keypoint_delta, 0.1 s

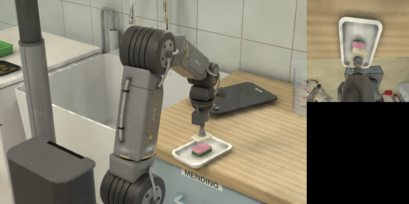R 127 727 1325, 0 100 0, 87 0 -49, 0. Camera 789, -1 42 91, 100 2 0

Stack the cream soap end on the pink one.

R500515500499500499501500501
